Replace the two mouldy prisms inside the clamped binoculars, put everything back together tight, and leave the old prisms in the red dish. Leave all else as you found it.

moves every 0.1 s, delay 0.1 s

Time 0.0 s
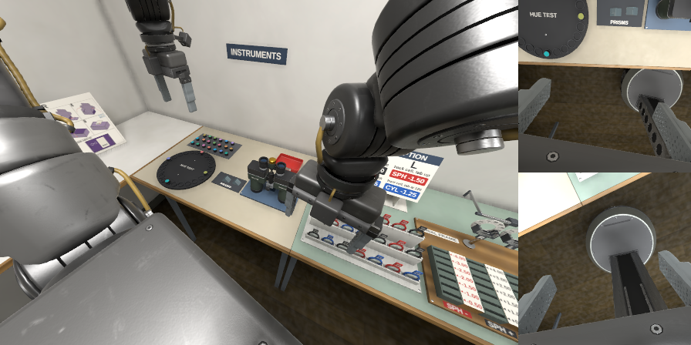C544 R528577290500600500580500439110e578487256 L443553373500600500580500439110e412480316 E537544

hold
B500500502
B500500507
B500500514
B500500522
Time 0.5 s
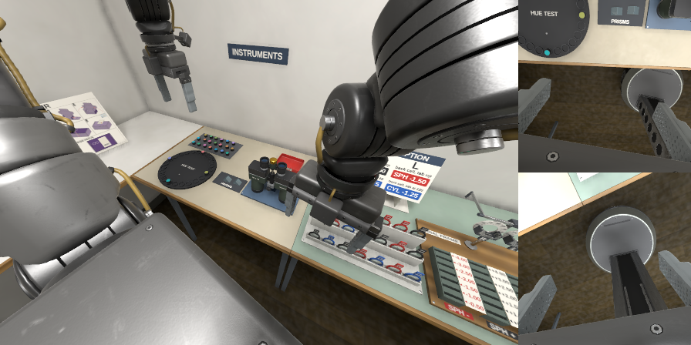C544 R527577290500600500580500439110e578487256 L443553373500600500580500439110e412480316 E537544

B500500529
L498500499 B500500536
B500500542
B500500549
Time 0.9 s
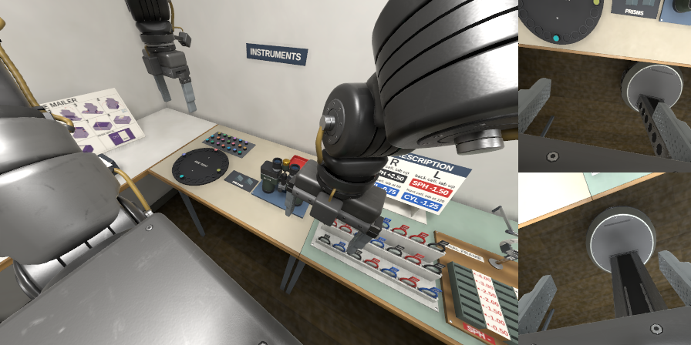C544 R528577290500600500580500439110e578487256 L443553373500600500580500439110e412480316 E537544

B500500555
R499500500 L499500500 B500500561
B500500565
B500500570
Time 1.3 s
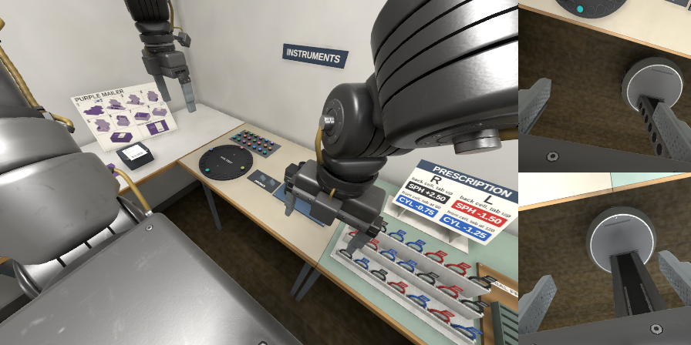C544 R527577290500600500580500439110e578487256 L443553373500600500580500439110e412480316 E537544

B500500576
B500500579
L499499499 B500500582
B500500584
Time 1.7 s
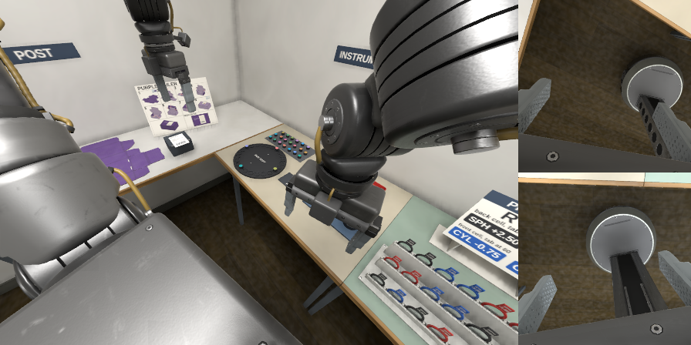C544 R527577290500600500580500439110e578487256 L443553373500600500580500439110e412480316 E537544

B500500587
B500500587
B500500588
B500500590
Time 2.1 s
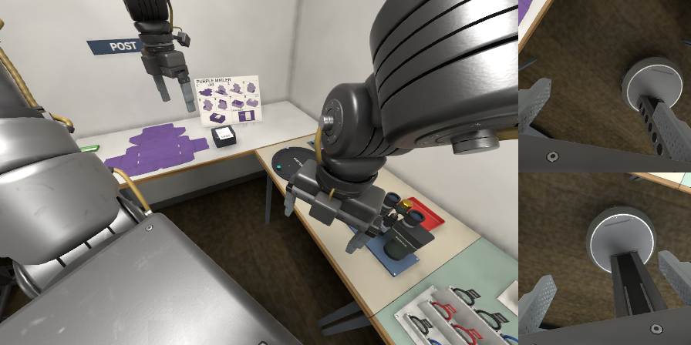C544 R527577290500600500580500439110e578487256 L442553373500600500580500439110e412480316 E537544

B500500589
B500500589
B500500587
B500500584
